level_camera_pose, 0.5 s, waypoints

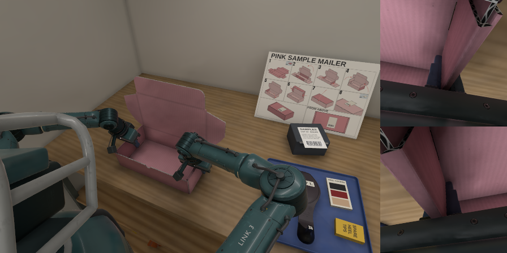R 0 676 551, 17 94 31, -88 1 47, 9. L -276 665 694, 18 93 34, -88 0 47, 9. Base. Camera 695, -4 64 76, 100 6 0
R500669388517594531412501547009 L431666424518593534412500547009 B500500500

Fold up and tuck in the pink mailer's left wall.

R500673388519593531412503547000 L431669424518593532412500547008
